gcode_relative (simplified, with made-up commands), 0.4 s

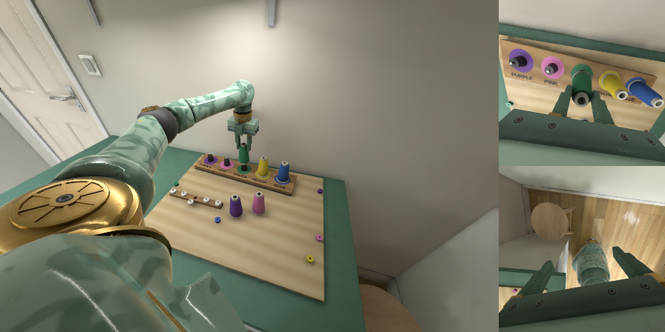R 388 -326 220, -1 0 -100, -65 -76 1, 110. L 525 528 155, 0 0 -100, 44 -90 0, 35. Base. Head 48 39. Camera 139 64 545, 52 58 -63, 74 -67 0

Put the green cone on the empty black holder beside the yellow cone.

T2 G91 G1 X1.2 Y0.1 Z-13.9 A0.0 B0.0 C0.0 S0.0
